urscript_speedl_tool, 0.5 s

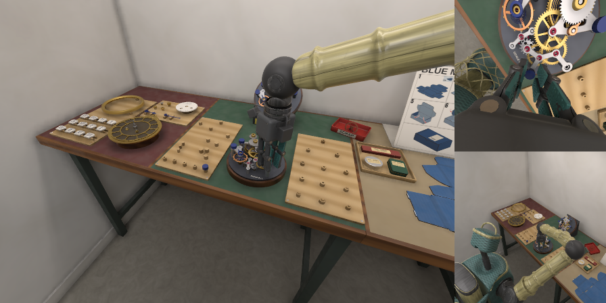R 120 374 443, 0 100 -1, 89 0 46, 22. Base. Camera 453, 0 61 79, 100 0 0

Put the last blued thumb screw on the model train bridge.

speedl(in_tool([0.053, -0.067, -0.038, 0.00, 0.00, -0.31]), a=5)
rq_move(206)
set_base([0.000, 0.000, 0.000])
